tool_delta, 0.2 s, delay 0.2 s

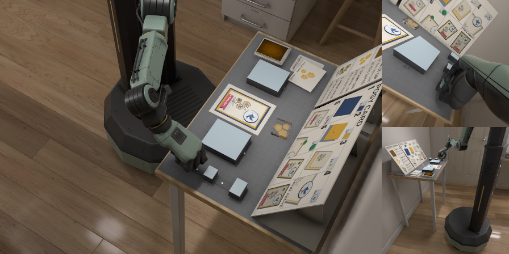R -5 1231 692, 0 100 0, 85 0 -52, 0, tips 22 43 129, 24 71 131, 8 52 89, -13 48 79. Base. Camera 2079, 0 84 55, 100 -1 0

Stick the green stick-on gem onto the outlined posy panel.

R500500497500500500501t500503499i500497499m500500493r500501494 B500500500
